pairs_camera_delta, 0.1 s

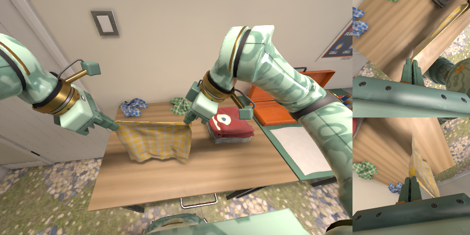R 37 4 358, -36 51 78, -35 70 -62, 2. L -182 22 337, 31 43 85, 61 60 -52, 2. Base. Head -8 48. Camera 1349, 0 -67 -74

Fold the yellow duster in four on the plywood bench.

R: position x=+2 y=+25 z=-2 rotation rx=-1.5 ry=+0.5 rz=-3.2 grip=-2 | L: position x=+3 y=+24 z=-1 rotation rx=-2.0 ry=-0.5 rz=+3.2 grip=+3 | base forward=+0 left=+0 turn_left=+0.0
